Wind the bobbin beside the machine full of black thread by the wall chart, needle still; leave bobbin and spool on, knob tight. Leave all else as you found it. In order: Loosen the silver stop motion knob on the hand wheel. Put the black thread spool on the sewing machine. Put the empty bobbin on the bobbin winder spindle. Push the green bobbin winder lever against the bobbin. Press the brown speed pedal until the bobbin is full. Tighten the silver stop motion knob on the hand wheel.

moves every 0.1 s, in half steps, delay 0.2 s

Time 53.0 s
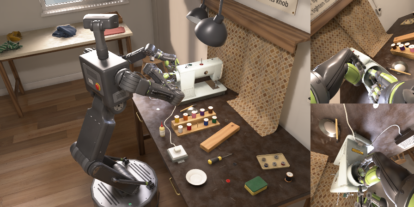C535 R517746683594508533482594529027t509526624i524567625m506569625r490543556l478542551e513733603 L518733685537593496408538511000t521456581i517452624m506457574r490460566l478462560e416730718

Rt499497500i500504500m500504500
Rt501491500i499508500m500508500r500499502l500499501
Rt504491500i499508499m500508500r500498504l500500503
R503500500t506492500i500504499r500499503l500499504 Li500503499
Rt507493501i501500500m500506501r500499506
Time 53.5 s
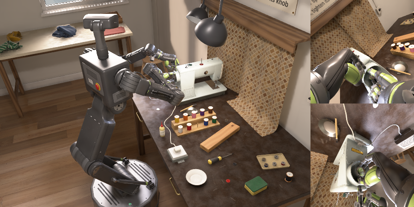C535 R516746683594508534482594530036t509522624i524573626m506574625r490543557l478542551e513733603 L518733685537593496408538511000t521456581i517452625m506457574r490460566l478462560e416730718

Rt506493501m500506501l501497504 L501532502
Rm500507501r500499505l501498503 L501524502
R504500499i499499500r500500502l501499503 L501512502
R500500497m500508501r500500502 L501494502
R495500497t503493501 L499476508501502504500
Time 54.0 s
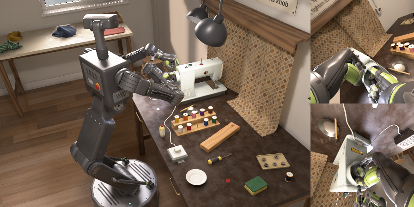C535 R516746684594508534481594530042t516519624i524576626m506576625r490540564l479539557e513733603 L518733685537593496408537511000t521456581i517451625m506457574r490460566l478462560e416730718

R487500493t502493501m499509501l500500501 L500456518500508503500i500502499
R481498490m499509501 L496450539501516502500i500499500
R477496491t499498500m500501501 L492460569500524503500i500497501
R471496490500500500500t498508499i500496499m500493499r500500499l500500499 L490468588500532503500i500498501
R466498489t499523495i499490498m500486497r500500497l501501498 L490470596498534501500i500499501
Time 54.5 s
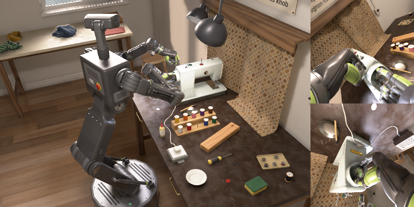C535 R514747683594508534481594530049t517515625i523576625m506583626r490540566l479539560e512734604 L518726691533594494407534517000t521456581i518455623m506457574r490460566l478462560e417724722

R467500488t502535490i499484496m500483495l501500497 L492472589498532501500
R471500487t499494501i501505501m500500501r500500501l500500501 L494476578500530503500
R477498488 L496480558501524502500
R485498491l500500502 L498486535500516500500
R491498495 L498492517500508500500
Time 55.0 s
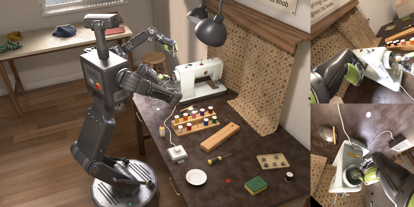C535 R506746680594508534481594529012t517539620i523565623m506568623r490540564l479539558e510736606 L516718715527595484415531543000t521456581i518454624m506457574r490460566l478462560e417713727

hold
L499496498
hold
hold
B499498500
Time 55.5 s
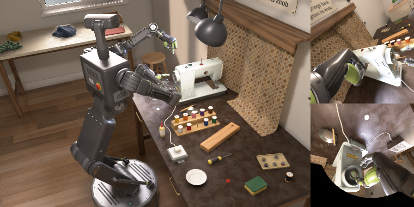C535 R504746679594508534481594529042t515519624i524576625m506575625r490540566l479539559e509736607 L515716721526595482419532549000t521456581i518454624m506457574r490460566l478462560e420710727

B497492502
L499498496 B494483504
B491474506
B487465507
B485457508
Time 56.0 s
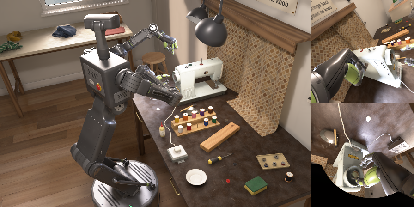C535 R505746676594508534481594529042t515518624i524576625m506575625r490540566l479539559e510736604 L516717718526595482418532548000t521456581i518454624m506457574r490460566l478462560e420710723

B483451510
B481446512
B479442513
B478438513
B478436513
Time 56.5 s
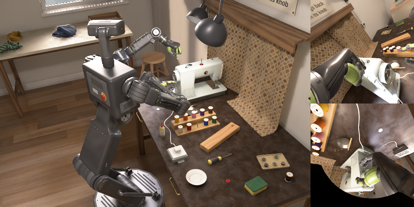C535 R512746653592508538480594528042t515518624i524576625m506575625r490540566l479539559e520736583 L522717695527595483417531545000t521456581i518454624m506457574r490460566l478462560e425710699

B478436514
B478437514
B478439513
B479442512
B481447511
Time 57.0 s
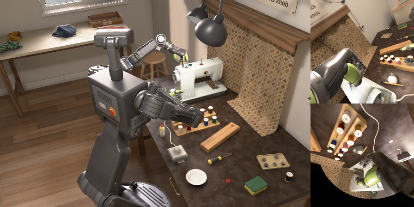C535 R524746623590508543478594527042t515518624i524576625m506575625r490540566l479539559e534736554 L531717666527595485414531541000t521456581i518454624m506457574r490460566l478462560e434710666

B484453510
B486459509
B488467507
B491475505
L493498501500502500500 B494484503
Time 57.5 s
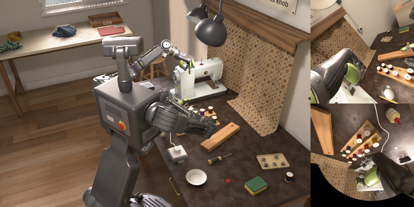C535 R533746601588508546477594527042t515518624i524576625m506575625r490540566l479539559e547736532 L539717644528595486413531538000t521456581i518454624m506457574r490460566l478462560e443710639

B497493502
hold
hold
hold
hold
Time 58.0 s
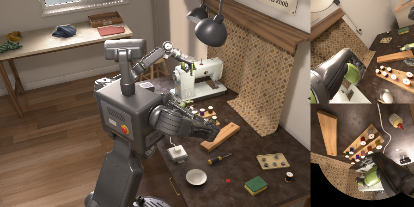C535 R535746597588508547477594526042t515518624i524576625m506575625r490540566l479539559e551736526 L541717639528595486413531538000t521456581i518454624m506457574r490460566l478462560e445710631

L502496493
hold
hold
hold
R506498495502502506500t500499500m500501500
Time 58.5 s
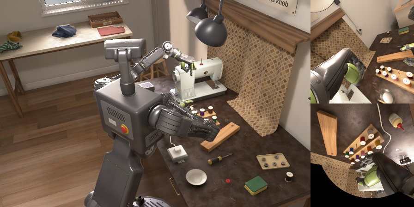C535 R535746597588508547477594526042t515518624i524576625m506575625r490540566l479539559e551736526 L541717639528595486413531538000t521456581i518454624m506457574r490460566l478462560e445710631

R515498490504506515500
R529500482507512525500
R539502478509518534500
R545502476510520538500
R547500475512520540500
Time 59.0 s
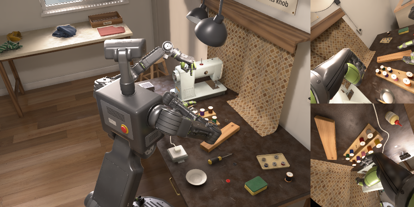C535 R540747594589519542466589532043t515518624i524576625m506576625r490540566l479539559e552738522 L541717640528595486413531538000t521456581i518454624m506457574r490460566l478462560e445710631

R548500474512520540500
R548502474512520540500
R548502474512522540500
R548500474513522538500
R550502472515522537500
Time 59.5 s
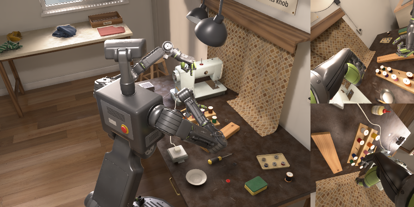C535 R553749587583549528444567549043t515518624i524576625m506576625r490540566l479539559e557741509 L541717640528595486413531538000t521456581i518454624m506457574r490460566l478462560e445710631

R551502471515524537500
R551502471515526537500
R552502468515526534500
R552502468515528534500
R553502467515530531500
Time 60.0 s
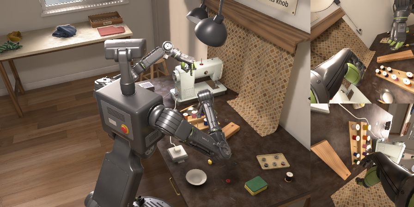C535 R566751580566573519439537570043t515518624i524576625m506576625r490540566l479539559e558743495 L541717639528595486413531538000t521456581i518454624m506457574r490460566l478462560e445710631

R553502464516530529500e488512460
R555502463517532527500
R556502462516536526500
R558502460515538524500
R558502460515538521500
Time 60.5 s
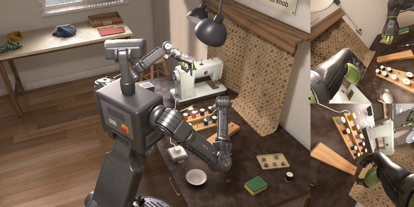C535 R581752570548587515456508590043t515518624i524576625m506576625r490540566l479539559e556745482 L541717639528595486413531538000t521456581i518454624m506457574r490460566l478462560e445710631

R560502459515538519500
R558502458515540516500
R561504455514542514500e481514487
R561504455511544514500
R563504454510544512500
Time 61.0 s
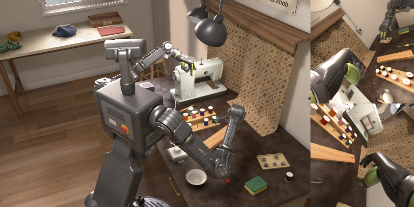C535 R597753559535593513492488599043t515518624i524576625m506576625r490540566l479539559e553747473 L541717639528595486413531538000t521456581i518454624m506457574r490460566l478462560e445710631

R562504452510544510500
R562506449509544508500
R561506448508544509500
R561506448506546511500
R558508448505546509500e496504514
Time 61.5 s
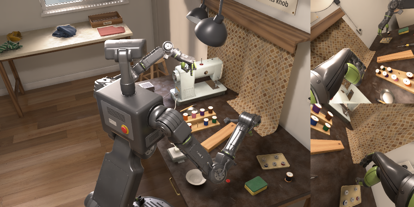C535 R615755545530595510535480591043t515518624i524576625m506576625r490540566l479539559e549750471 L541717639528595486413531538000t521456581i518454624m506457574r490460566l478462560e445710631

R557508446505544509500e498504517
R554508443503544510500
R552510440503546510500
R549510440503546510500
R547510441503544510500
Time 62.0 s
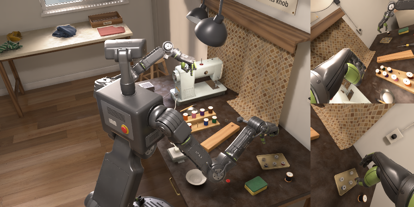C535 R631758530522598503572482567043t515518624i524576625m506576625r490540566l479539559e549751473 L541717639528595486413531538000t521456581i518454624m506457574r490460566l478462560e445710631

R543510439502544512500
R540512439503544513500
R539512437503544513500
R535512435502544512500
R532516435502544512500
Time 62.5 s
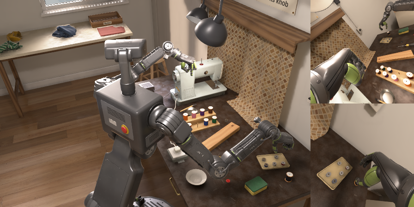C535 R644763513510599500595490530043t515518624i524576625m506576625r490540566l479539559e552748476 L541717639528595486413531538000t521456581i518454624m506457574r490460566l478462560e445710631

R529524440502542512500
R519542456501530507500
R508558475500516503500
R501556492498508501500
R497544497
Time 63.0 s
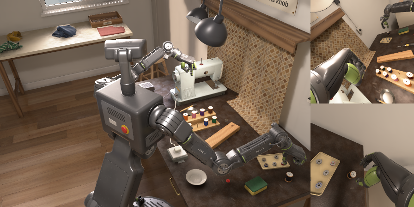C535 R651771497501600500600499495043t515518624i524576625m506576625r490540566l479539559e556745478 L541717639528595486413531538000t521456581i518454624m506457574r490460566l478462560e445710631

R497522500
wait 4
R496496501
hold
R496496501
hold
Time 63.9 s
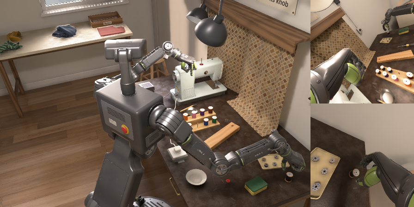C535 R652780497500600500600500493043t515518624i524576625m506576625r490540566l479539559e555747479 L541717639528595486413531538000t521456581i518454624m506457574r490460566l478462560e445710631

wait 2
R504506499
R510516497
R509526495
R502534496
R497538500
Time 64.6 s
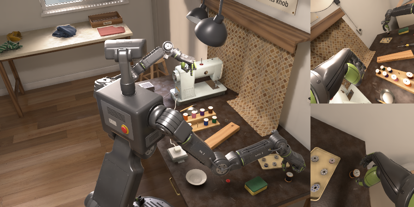C535 R653782497500600500600500493043t515518624i524576625m506576625r490540566l479539559e555746479 L541717639528595486413531538000t521456581i518454624m506457574r490460566l478462560e445710631

R496536501
R497530500
R497522500
R497510500
hold
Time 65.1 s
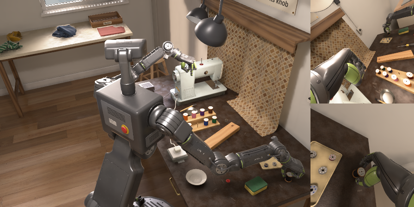C535 R653792496500600500600500493043t515518624i524576625m506576625r490540566l479539559e554747480 L541717639528595486413531538000t521456581i518454624m506457574r490460566l478462560e445710631

R497496500
hold
Rt500505500i500495500m500495500
hold
Rt500505500i500495500m500495500
Rt500504500i500495500m500495500
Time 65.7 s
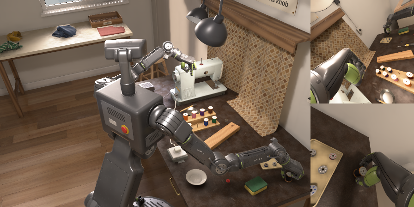C535 R653794496500600500600500493038t515520624i524573625m506573625r490540566l479539559e554747480 L541717639528595486413531538000t521456581i518454624m506457574r490460566l478462560e445710631

Rt500504500i500495500m500495500
Rt500504500i500495500m500495500
Rt500505500i500495500m500495500
Rt500505500i500495500m500495500
Rt500500499m500495500
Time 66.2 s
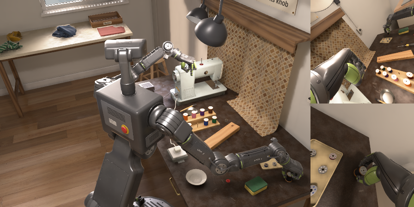C535 R653794496500600500600500493024t515526625i524565626m506565625r490540566l479539559e554747480 L541717639528595486413531538000t521456581i518454624m506457574r490460566l478462560e445710631

Rt501505499i499498499m500498499
Rt501513497i499496498m500497498r500500498l500500498
Rt502519495i499493498m500494497r500500497l501500497
Ri499492498m500493497r500500497
Rt501517495i498490497m500491496r500500497l501501497
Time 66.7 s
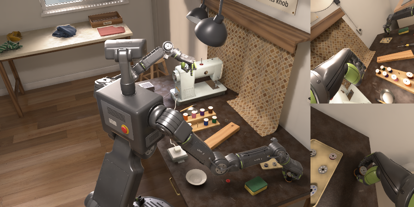C535 R653794496500600500600500493020t515529624i524563625m506563625r490540565l478539558e554747480 L541717639528595486413531538000t521456581i518454624m506457574r490460566l478462560e445710631

Rr500500497
Rr500500497l500500498
Rr500500497l500500498
R497494500
R497484500m500492497r500501497l500501498
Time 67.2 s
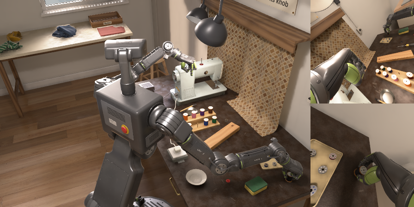C535 R653794496500600500600500493019t515529624i524563625m506563625r490540560l479540554e554747480 L541717639528595486413531538000t521456581i518454624m506457574r490460566l478462560e445710631

R497468500
R497440500
R494416505502498499500r499501499l500501499
R478408523502492493500
R457414543501486489500
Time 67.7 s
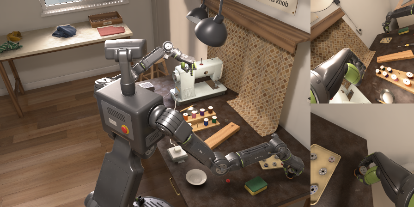C535 R653784497501600500600499493019t515529624i524563625m506563625r490541557l478541552e555747480 L541717639528595486413531538000t521456581i518454624m506457574r490460566l478462560e445710631

R443426560502482483500r500502499
R435440569502478480500
R431446574504478479500
R433448573504478479500
R438452569503478482500
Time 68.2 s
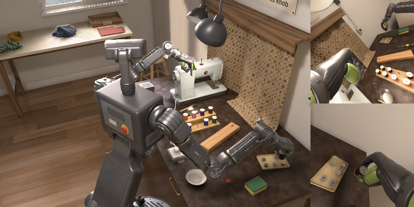C535 R641764511515599502598485508019t515529624i524563625m506563625r490543556l478542551e548752478 L541717639528595486413531538000t521456581i518454624m506457574r490460566l478462560e445710631

R444456561502482483500
R459468544501486489500
R475480526502492493500
R489490512502496496500
R495496504
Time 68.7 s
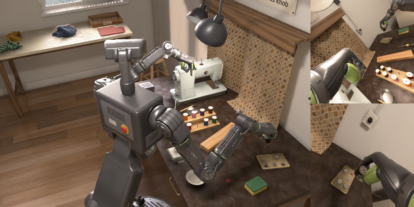C535 R627753527529595508592470524019t515529624i524563625m506563625r490543556l478542551e540757480 L541717639528595486413531538000t521456581i518454624m506457574r490460566l478462560e445710631

R497498500
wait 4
R499498498
hold
hold
hold
B502505499
B505513497
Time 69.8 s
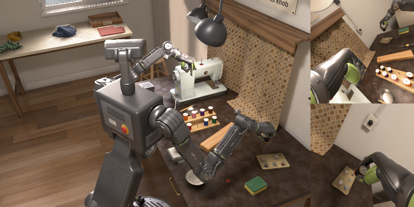C535 R627753528530595508592469524019t515529624i524563625m506563625r490543556l478542551e540758480 L541717639528595486413531538000t521456581i518454624m506457574r490460566l478462560e445710631

B508522495
B511530493
B514538492
B516545490
B518551489
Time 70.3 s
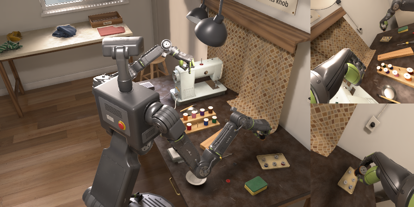C535 R622753535530595508592469523019t515529624i524563625m506563625r490543556l478542551e535758487 L538717648527595486413531539000t521456581i518454624m506457574r490460566l478462560e442710640

B520556488
B522560487
R497498500 B524562486
B524564485
B524564485
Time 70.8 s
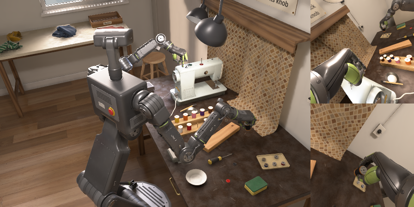C535 R607753556530595507593469519019t515529624i524563625m506563625r490543556l478542551e519758510 L529717672527595484415531543000t521456581i518454624m506457574r490460566l478462560e434710667

B523562486
B522560487
B521556488
B519551489
B517545490
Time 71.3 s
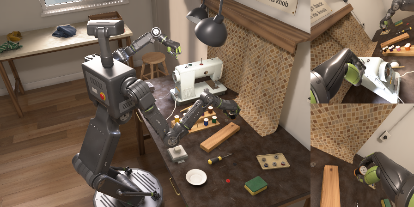C535 R593753580531595505594469514019t515529624i524563625m506563625r490543556l478542551e502758540 L520717701526595483418531548000t521456581i518454624m506457574r490460566l478462560e425710701

B514539491
B511531493
B508523495
B505514497
B502506498
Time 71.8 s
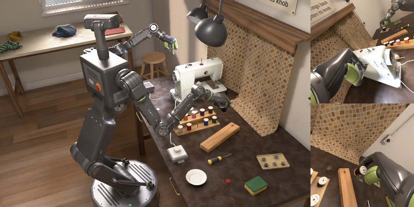C535 R584753597531595504594469510019t515529624i524563625m506563625r490543556l478542551e491758560 L515717720525595482419531550000t521456581i518454624m506457574r490460566l478462560e420710724

hold
hold
hold
hold
hold
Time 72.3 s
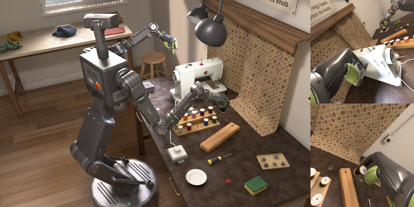C535 R583753597531595504595469510019t515529624i524563625m506563625r490543556l478542551e489758563 L516717720525595482420531551000t521456581i518454624m506457574r490460566l478462560e420710728

R497490513
R497484525502498499500
R499474547503496500500
R500464567503494500500
R499458584504492499500
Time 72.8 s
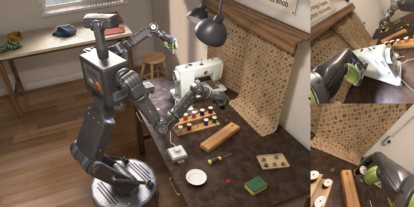C535 R583751602531595505594469511019t515529624i524563625m506563625r490543556l478542551e490757565 L516717721525595482420531551000t521456581i518454624m506457574r490460566l478462560e420710728

R498454592504492499500
R497452595504492499500
R496452596504492499500
R495454595504492502500
R493454596504492502500
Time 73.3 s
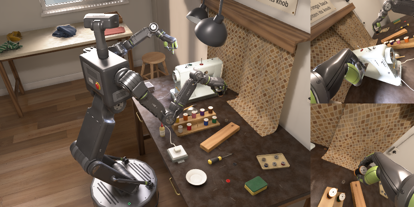C535 R584740626531595510593468516019t515529624i524563625m506563625r490543556l478542551e499753580 L516717721525595482420531551000t521456581i518454624m506457574r490460566l478462560e420710728

R493454596503490500500
R490456596501490502500e530454556
R487458595498492504500e535446543
R483456594497492505500e539438538
R471450588494492505500e537432539
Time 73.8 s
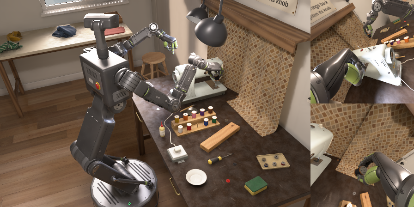C535 R582729653527595514593470523019t515529624i524563625m506563625r490543556l478542551e507742598 L515717721525595482420531551000t521456581i518454624m506457574r490460566l478462560e420710728

R458446578491490508500e531428544
R447436564486488514500e531416542
R443432554484488518500e533400540
R453442559486490521500e523396541
R464458573492490522500e509398546
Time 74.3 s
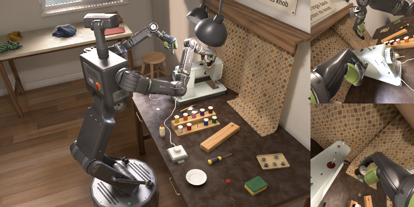C535 R572715675517598506592482534019t515529624i524563625m506563625r490543556l478542551e516723609 L515717721525595482420531551000t521456581i518454624m506457574r490460566l478462560e420710728

R480474580495494517500e488412559
R489486579499498511500e473428566
R492494560499498506500
R495498535500500503500
R499498514
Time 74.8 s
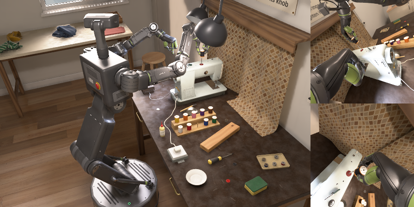C535 R565707695501600500592499539019t515529624i524563625m506563625r490543556l478542551e516698622 L515717721525595482420531551000t521456581i518454624m506457574r490460566l478462560e420710728

hold
hold
hold
R497498497
hold
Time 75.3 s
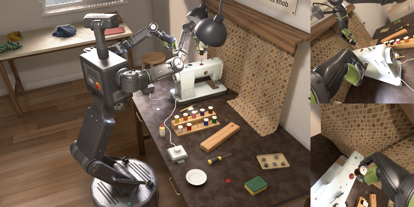C535 R565707698500600500592500539019t515529624i524563625m506563625r490543556l478542551e514694627 L515717721525595482420531551000t521456581i518454624m506457574r490460566l478462560e419710728

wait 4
R501498494
Rt503517495
hold
hold
R498500494
